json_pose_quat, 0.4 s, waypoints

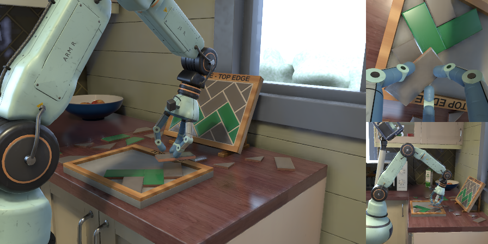R 381 36 79, -33 10 -94, 16 99 4, 37, tips 0 -30 146, 17 10 144, -24 18 146. Base. Camera -251 -601 359, 71 67 -22, 68 -73 1
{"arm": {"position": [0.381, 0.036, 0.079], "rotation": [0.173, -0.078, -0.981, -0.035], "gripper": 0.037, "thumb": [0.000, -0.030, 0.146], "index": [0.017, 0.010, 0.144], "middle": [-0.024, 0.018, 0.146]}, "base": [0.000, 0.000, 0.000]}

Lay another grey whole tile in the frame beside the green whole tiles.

{"arm": {"position": [0.337, 0.104, 0.073], "rotation": [0.177, -0.182, -0.966, -0.047], "gripper": 0.023, "thumb": [0.000, -0.023, 0.145], "index": [0.017, 0.010, 0.143], "middle": [-0.017, 0.010, 0.144]}}
